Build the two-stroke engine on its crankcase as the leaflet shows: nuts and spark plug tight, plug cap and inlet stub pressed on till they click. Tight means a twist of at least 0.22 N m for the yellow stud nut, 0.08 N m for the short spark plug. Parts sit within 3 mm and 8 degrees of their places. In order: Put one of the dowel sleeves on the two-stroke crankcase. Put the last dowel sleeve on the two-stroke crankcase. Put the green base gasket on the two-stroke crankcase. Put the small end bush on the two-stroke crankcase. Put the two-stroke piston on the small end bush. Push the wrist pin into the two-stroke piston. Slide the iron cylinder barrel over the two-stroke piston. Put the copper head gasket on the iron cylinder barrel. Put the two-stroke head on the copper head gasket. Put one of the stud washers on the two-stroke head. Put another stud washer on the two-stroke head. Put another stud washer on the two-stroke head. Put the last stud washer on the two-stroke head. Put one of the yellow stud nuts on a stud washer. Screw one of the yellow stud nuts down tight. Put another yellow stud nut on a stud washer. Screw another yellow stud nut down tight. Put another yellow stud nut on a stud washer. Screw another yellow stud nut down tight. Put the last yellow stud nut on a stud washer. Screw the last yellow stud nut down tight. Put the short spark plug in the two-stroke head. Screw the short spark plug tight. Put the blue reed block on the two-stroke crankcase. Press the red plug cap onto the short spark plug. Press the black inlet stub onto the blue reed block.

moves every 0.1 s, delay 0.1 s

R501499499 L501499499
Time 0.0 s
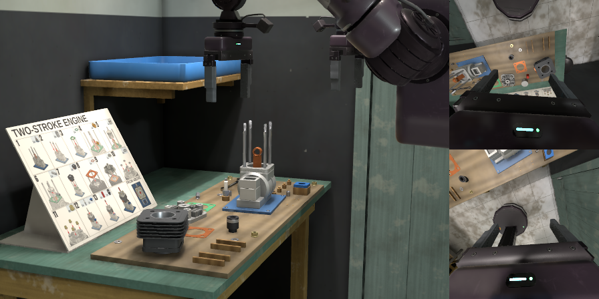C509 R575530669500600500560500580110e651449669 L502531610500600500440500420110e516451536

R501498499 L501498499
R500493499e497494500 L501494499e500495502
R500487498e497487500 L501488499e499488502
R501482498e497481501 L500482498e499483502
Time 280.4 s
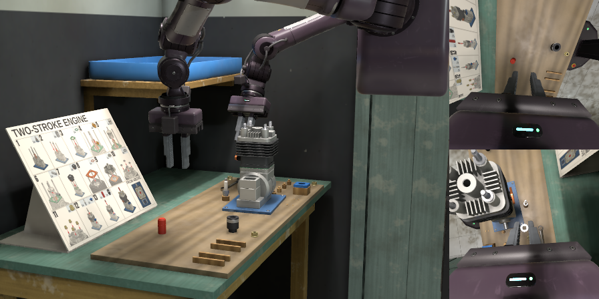C509 R513570720479588458410499543017e597476738 L473570623503599510596500471026e496469552

R529451485499495499500
R526454485500496499500
R522463486500496499500
R517473486500496499500
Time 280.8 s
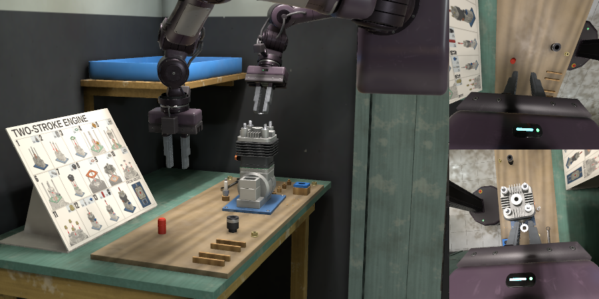C509 R525548714482588457407499536017e612473738 L473571623503599510596500471026e496469552

R511487482500497499500
R505500478499498499500
R500511476499498500500
R499516476500498500500
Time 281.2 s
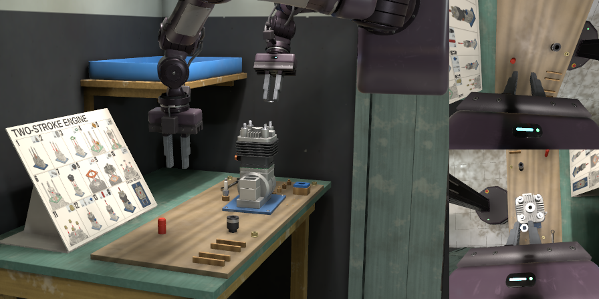C509 R530542707485588455405500532017e616473738 L473571623503599510596500471026e496469552

R499517483
R500516492
R501512497
R501508498
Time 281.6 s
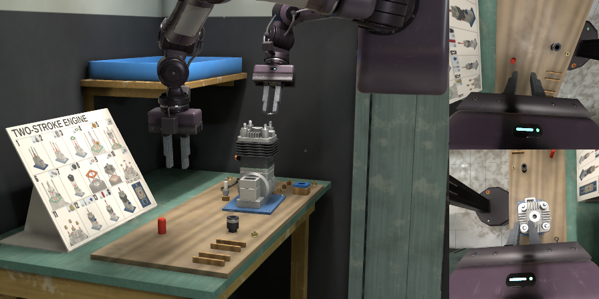C509 R530550700486588455405501530017e613474738 L473571623503599510596500471026e496469552

R501504499
R500502499
hold
hold
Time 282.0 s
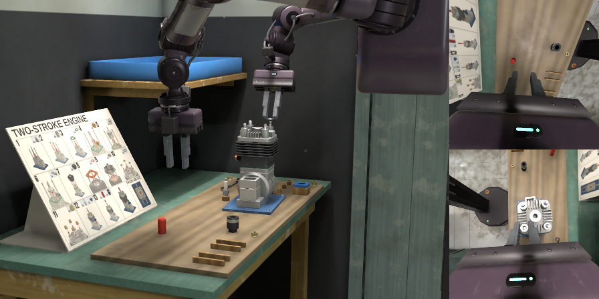C509 R530553700486588455405500530017e613475738 L473571623503599510596500471026e496469552

hold
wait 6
R502502499
R502504500
R501505500
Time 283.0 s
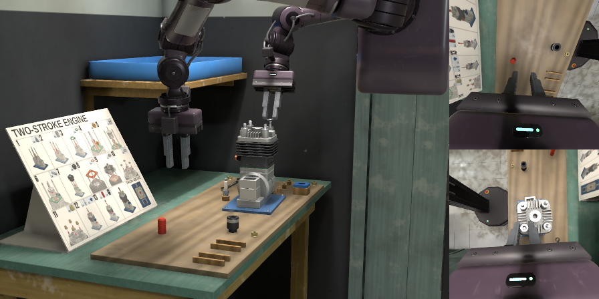C509 R530553700486588455405500530017e613475739 L473571623503599510596500471026e496469552

R501506499e494496499
R501507498
R501505499
R501503499
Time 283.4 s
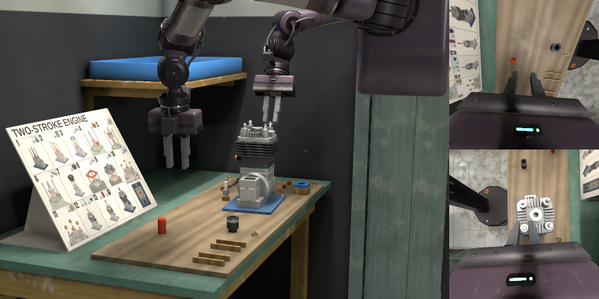C509 R530556700486588455405500530017e612474738 L473571623503599510596500471026e496469552

hold
hold
hold
hold
hold
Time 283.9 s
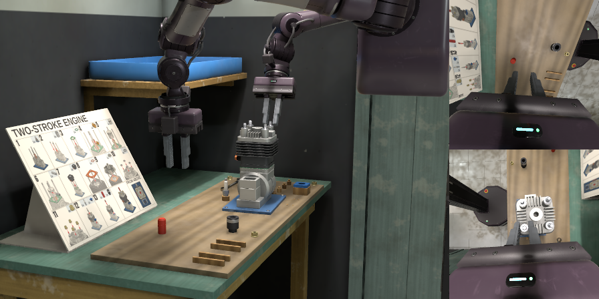C509 R530557700486588455405500530017e612474738 L473571623503599510596500471026e496469552

R501499498501500500510
R501499499501500500509
R501499499
hold
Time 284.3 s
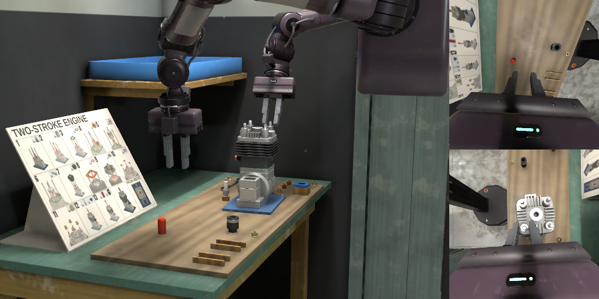C509 R530557700486589456405500530027e612474738 L473571623503599510596500471026e496469552

hold
hold
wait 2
R500493499
R501486498
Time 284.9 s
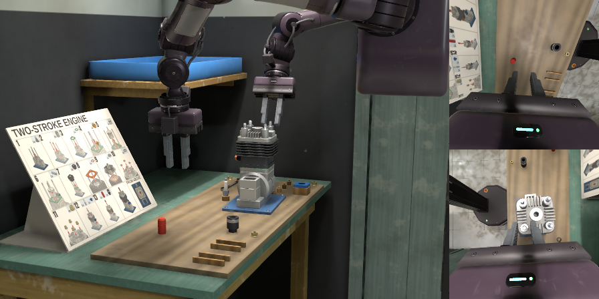C509 R530557700486589456405500530026e612474738 L473571623503599510596500471026e496469552

R501484498
R501487498
R501492499
R501497499
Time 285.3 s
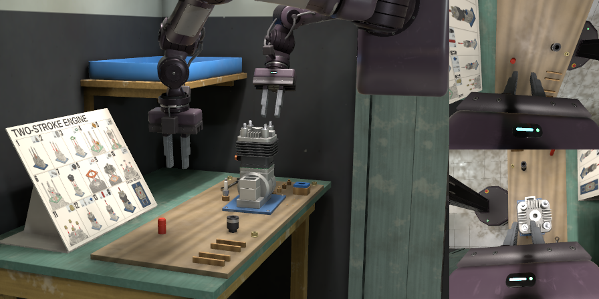C509 R530551700486589456405500530026e613474738 L473571623503599510596500471026e496469552

hold
hold
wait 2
R501494498e497493500 L501494498e499497502
R501486499e497485500 L501486499e499489502
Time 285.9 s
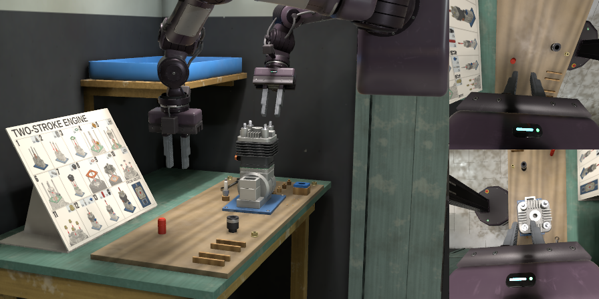C509 R530551700486589456405500530026e613474738 L473570623503599510596500471026e496469552

R501479499e497479500 L501479499e500482502
R501477498e497480500 L501477498e500481502
R501477498e497482500 L501478498e500482502
R501483499e496482500 L501483499e499484503
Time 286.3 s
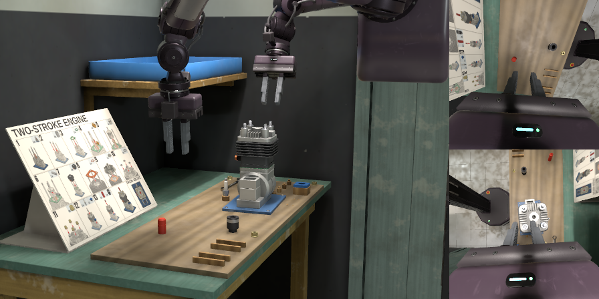C509 R530542700486589456405500530026e614466738 L473561623503599510596500471026e496462551

R500491499e495485500 L501492499e498490505
hold
hold
hold
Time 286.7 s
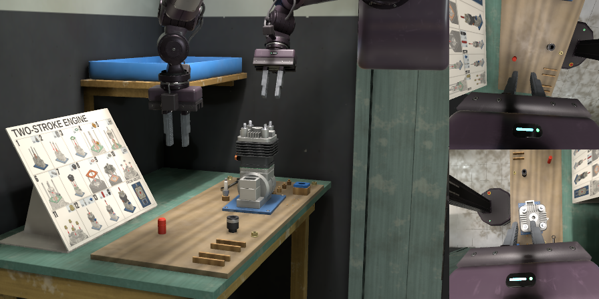C509 R530539700486589456405500530026e613461738 L473558623503599510596500471026e496457552

hold
R508508507503496500500
R516520516506491499500
R522531525510488498500
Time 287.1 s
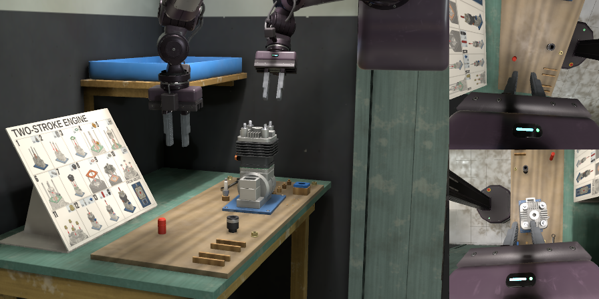C509 R532542703488590458403499526026e613461738 L473558623503599510596500471026e496457552

R525538533513485498500
R523541538515483498500
R515540540516482499500e487507502
R501538541516482501500e479508501
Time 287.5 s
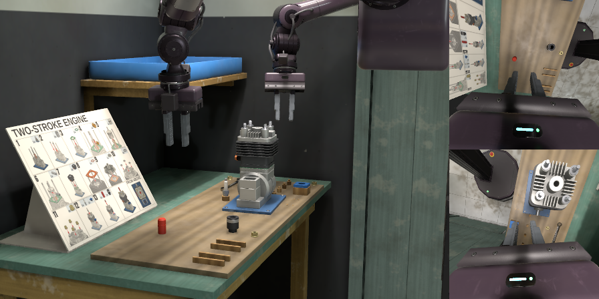C509 R541559718499597475400499502026e612463739 L473558623503599510596500471026e496457552

R488536542516482502500e470508500
R475533542516482502500e462508499
R466531541515483503500
R461528541515483505500
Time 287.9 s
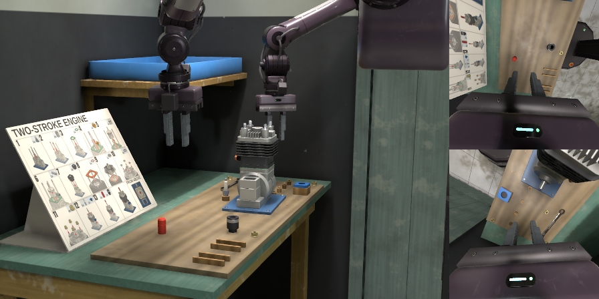C509 R535575738501600498403500474026e600467738 L473558623503599510596500471026e496457552

R460527541514483506500e465516491 Le500500503
R461526540513483507500e469522490
R462525538513484508500e473525489
R466522533511486508500e476523488 L501499499
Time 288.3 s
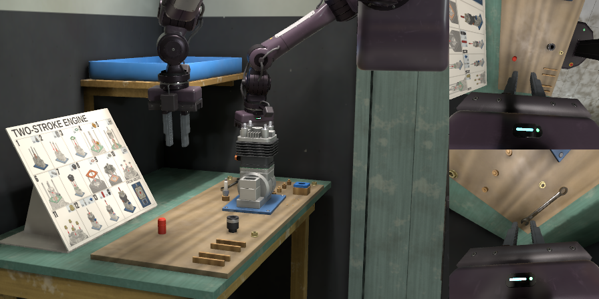C509 R517588756491598517414500450026e585474735 L473558623503599510596500471026e496457552

R472519527509488507500
R479517518506492506500
R487517510504496504500
R494513504
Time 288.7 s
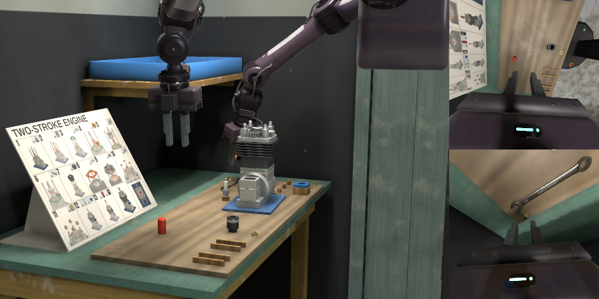C509 R507598768480595525423501437026e577483730 L473558623503599510596500471026e496457552

R498509500
R499505499
R500501499
hold
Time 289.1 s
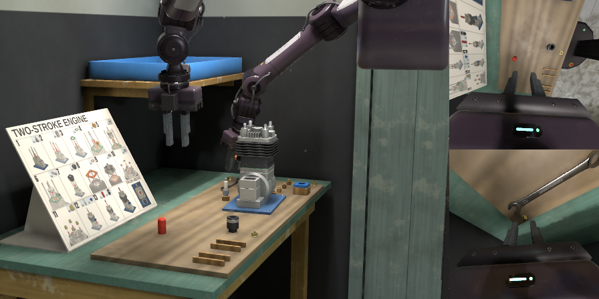C509 R505602769479594526423500436026e574487728 L473558623503599510596500471026e496457552

R501499499
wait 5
R501498498
hold
hold
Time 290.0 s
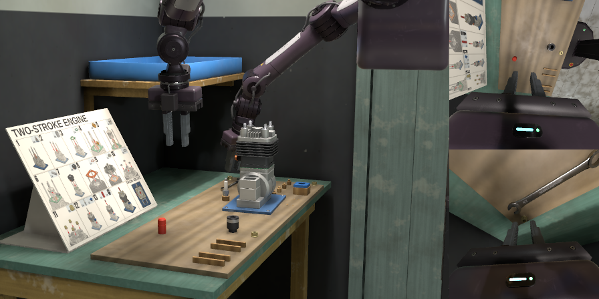C509 R505602769479594526423500436026e574487728 L473558623503599510596500471026e496457552

R500504500500501500500
R498510501500503500500
R498512501500503500500
R498510501
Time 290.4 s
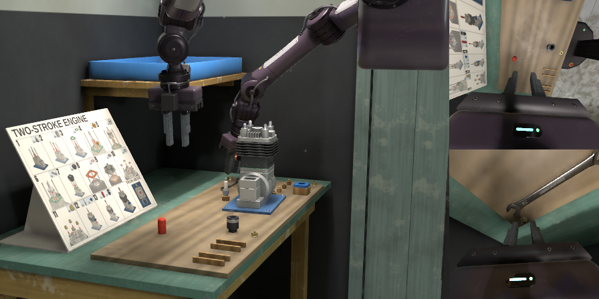C509 R504606769479594527421500439026e572490726 L473558623503599510596500471026e496457552

R499507501
R500504500
hold
hold
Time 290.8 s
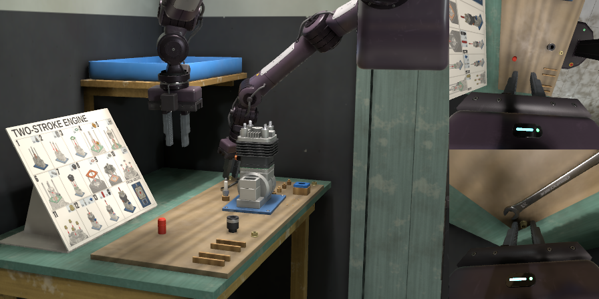C509 R503609770480594527421500439026e569495722 L473558623503599510596500471026e496457552

R501498499500500500474
hold
hold
hold
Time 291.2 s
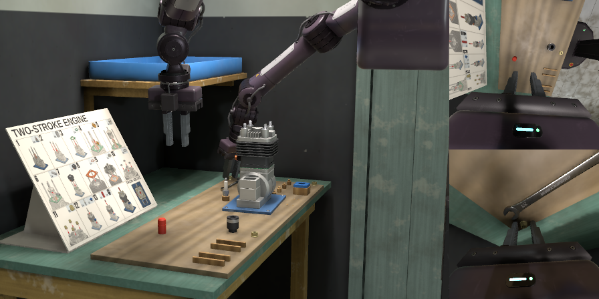C509 R503609770480594526421500439026e568495722 L473558623503599510596500471026e496457552

hold
hold
hold
hold
hold
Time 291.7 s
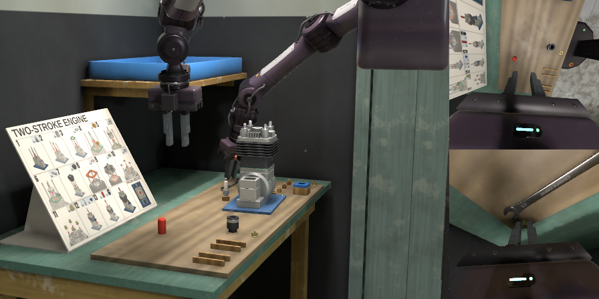C509 R503609770480594527421500439012e568495722 L473558623503599510596500471026e496457552

hold
hold
hold
hold
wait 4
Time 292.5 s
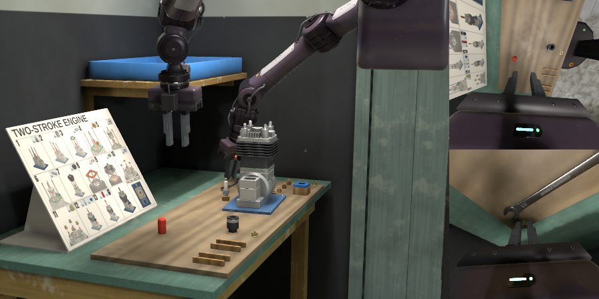C509 R503609770480594527421500439012e568495722 L473558623503599510596500471026e496457552

hold
hold
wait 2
R502489498
R502479498501499500500
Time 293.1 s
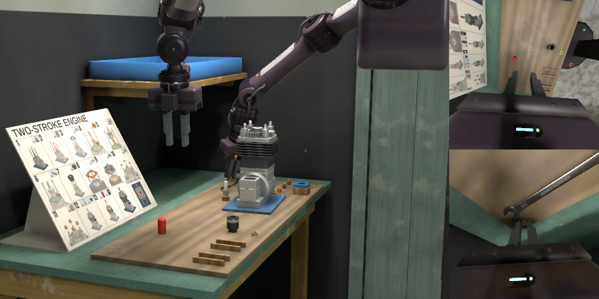C509 R503609770480594527421500439012e568495722 L473558623503599510596500471026e496457552

R506475494500495500500
R511475488500489500500
R518472480500481500500e534473522
R524468472499473500500e544472522
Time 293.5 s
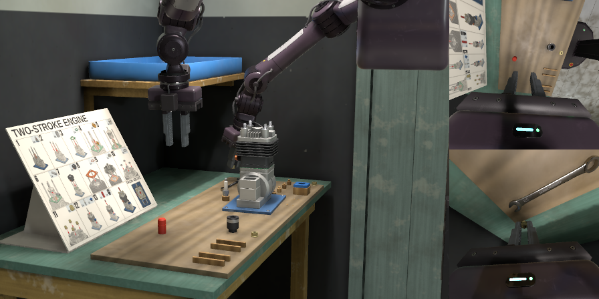C509 R506598767476594525429501430012e576485729 L473558623503599510596500471026e496457552

R528466467499468500500e551476518
R529466465500466500500e550484513
R529465464500466500500
R530465464499466499500
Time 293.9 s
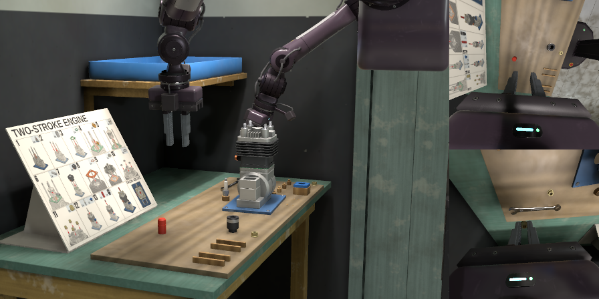C509 R519583753467594511470501405012e599474738 L473558623503599510596500471026e496457552

R530465465499466499500
R530466464499466500500
R531465464499466500500
R530466465500466499500
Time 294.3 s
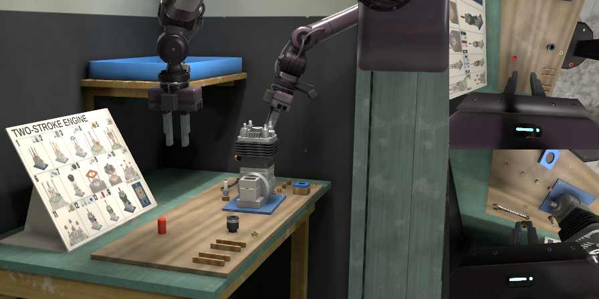C509 R532568737466594493522501402012e621470738 L473558623503599510596500471026e496457552

R523468464500466499500
R514472463499466499500
R502476461499467499500
R491480460500468499500e468488507
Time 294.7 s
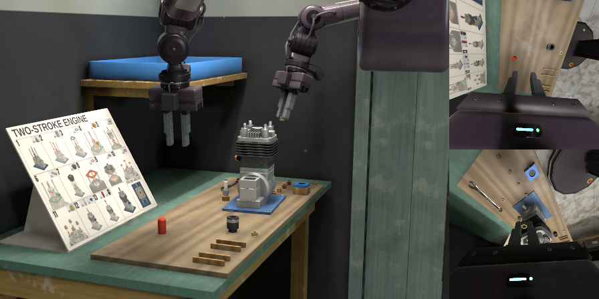C509 R540555721474594477567501426012e631471735 L473558623503599510596500471026e496457552

R484484462500471499500e459486509
R482487466500474500500e457486505
R486492473500480500500
R490495480500486500500
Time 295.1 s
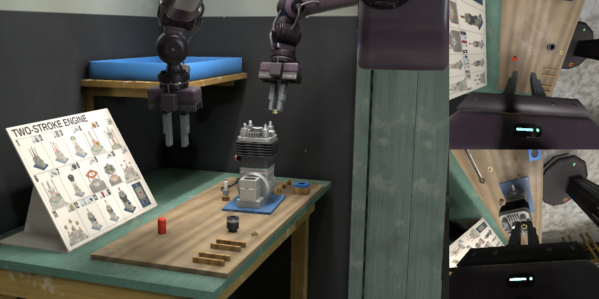C509 R533548706486594469592500461012e616466738 L473558623503599510596500471026e496457552

R495502487499492500500
R498508494500497500500
R500509498500499500500
R500507499
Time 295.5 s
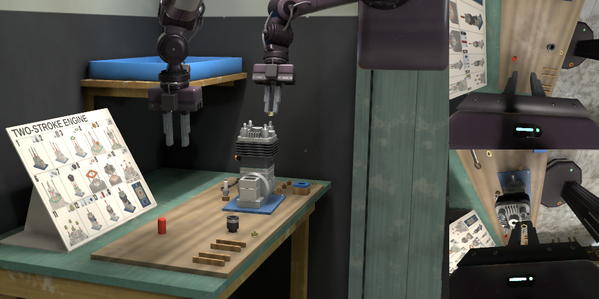C509 R530550701490594468596500471012e608464739 L473558623503599510596500471026e496457552

R500504499
R501502499
hold
hold
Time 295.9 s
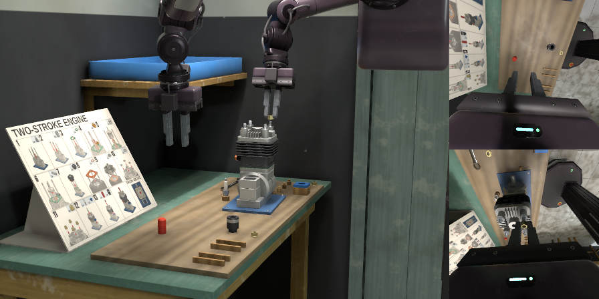C509 R530552702490594467596500471012e607465739 L473558623503599510596500471026e496457552

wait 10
R500500498
hold
hold
hold
R501501499
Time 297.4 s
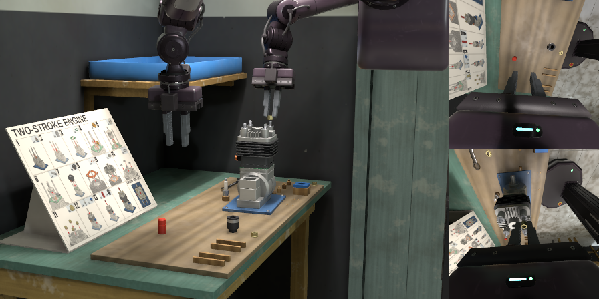C509 R530552702490594467596500471012e607465739 L473558623503599510596500471026e496457552

R501504499500500501500
R501505498
R501504498
R500504499
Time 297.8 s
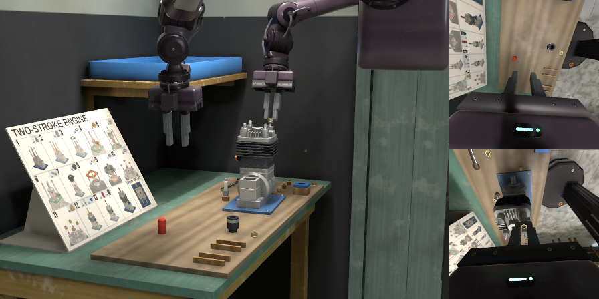C509 R530554702490594467596500471012e607465739 L473558623503599510596500471026e496457552

R501505499
hold
hold
hold
hold
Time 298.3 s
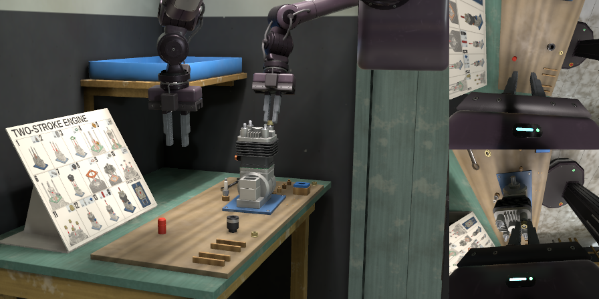C509 R530556702489594467596501471012e607466739 L473558623503599510596500471026e496457552

hold
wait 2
R501500499500500500510
R501500499500500500509
hold
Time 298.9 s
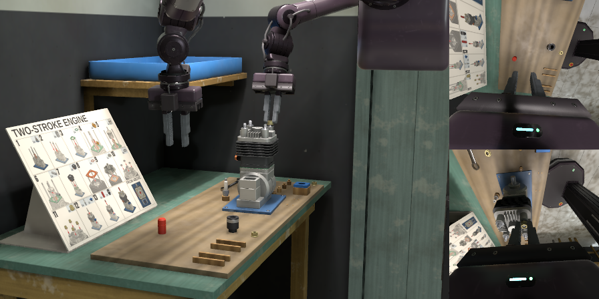C509 R530556702489594467596501471012e607466739 L473558623503599510596500471026e496457552

hold
R501500498504500499500
R501500498510500497500
R500499498513500496500
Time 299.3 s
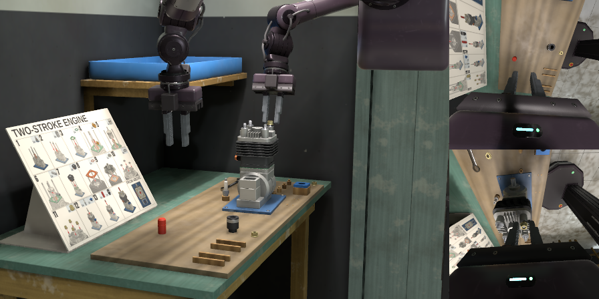C509 R530556702491595471596500471021e606465739 L473558623503599510596500471026e496457552

R500498499514500496500
R501499499515500495500
R501499499515500495500e468489494
R501499499511500497500
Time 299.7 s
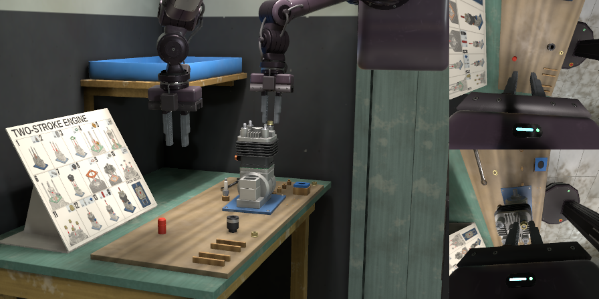C509 R530556702498600493596500471021e596463738 L473558623503599510596500471026e496457552

hold
hold
R501499500501500500500
R501499500501500500479
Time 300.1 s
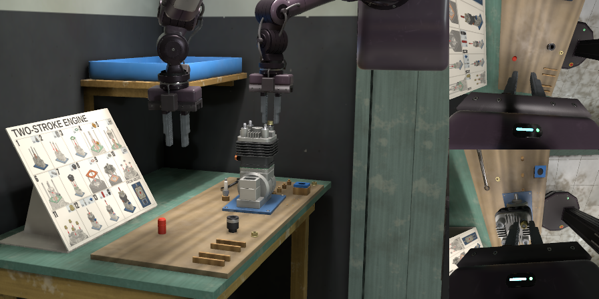C509 R530556702499600500596500471021e591461736 L473558623503599510596500471026e496457552

hold
hold
hold
hold
hold
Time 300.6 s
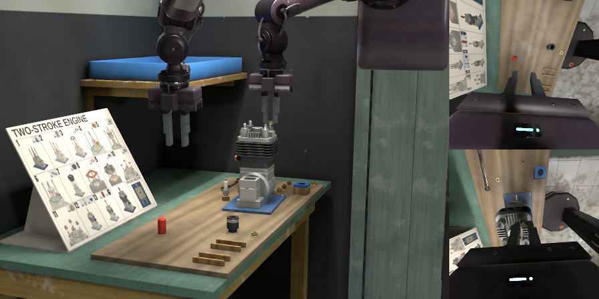C509 R530556702500600500596500471013e590460736 L473558623503599510596500471026e496457552

R501499499500511500500
R501499499499532500500
R501499499500547500500
R501499499500550500500
